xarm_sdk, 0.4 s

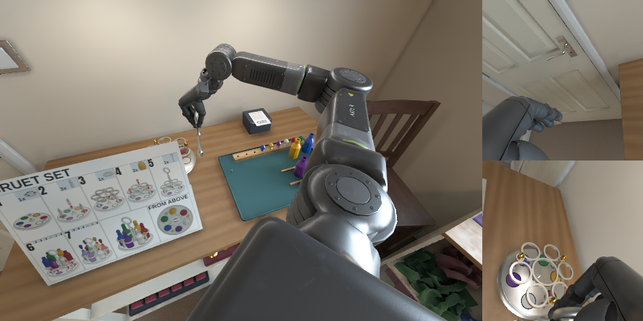R 467 -395 232, -3 -2 -100, 92 39 -3, 0, tips 16 37 124, 21 48 125, 4 55 126, -13 48 122, -27 50 110. L 567 210 457, -1 0 -100, -100 0 1, 96, tips 15 12 123, 21 -106 124, 4 -106 125, -13 -107 122, -28 -104 102. Base. Head -54 46. Camera 52 -67 603, 39 -56 -73, -81 -59 2
right.set_servo_cartesian([466.8, -395.2, 232.2, -178.1, 0.3, 113.1])
right.set_gripper_position(0)
right.move_thumb(15.8, 37.4, 123.8)
right.move_index(21.1, 48.2, 124.9)
right.move_middle(3.8, 54.9, 125.5)
right.move_ring(-12.8, 48.0, 122.0)
right.move_little(-27.2, 49.6, 109.6)
left.set_servo_cartesian([566.8, 210.0, 457.0, 179.7, 0.0, -90.0])
left.set_gripper_position(850)
left.move_thumb(15.1, 12.0, 123.1)
left.move_index(21.1, -105.6, 124.2)
left.move_middle(4.0, -106.2, 125.3)
left.move_ring(-12.5, -106.9, 121.5)
left.move_little(-28.1, -104.4, 102.2)
base.move(0.0, 0.0, 0.0)
head.move(-54.0, 46.2)

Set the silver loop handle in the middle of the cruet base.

right.set_servo_cartesian([515.0, -373.5, 233.4, -177.8, 1.1, 95.6])
right.move_thumb(15.9, 47.5, 120.8)
right.move_index(21.1, 47.9, 124.1)
right.move_middle(4.6, 50.9, 123.5)
right.move_ring(-12.7, 46.1, 121.1)
right.move_little(-27.1, 49.5, 109.6)
left.set_servo_cartesian([566.9, 209.8, 458.1, 179.8, -0.1, -90.0])
base.move(0.1, 0.1, 0.0)
